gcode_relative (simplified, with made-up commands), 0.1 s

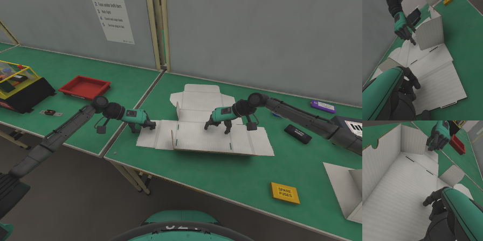R 479 -159 16, 1 0 -100, 25 97 1, 53, tips 16 0 124, 15 93 126, 6 44 74, -10 40 66, -22 39 59. L 482 166 2, 3 -19 -98, -11 98 -19, 28, tips 16 -17 107, 16 -76 108, 6 -44 74, -10 -40 66, -21 -39 59. Base. Head 0 46. Camera 113 2 529, 64 0 -77, 0 -100 0

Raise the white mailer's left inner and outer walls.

T1 G91 G1 X0.0 Y0.0 Z0.0 A0.0 B0.0 C0.0 S38.1
T2 G91 G1 X-0.2 Y-1.6 Z0.9 A0.0 B0.0 C0.0 S28.6
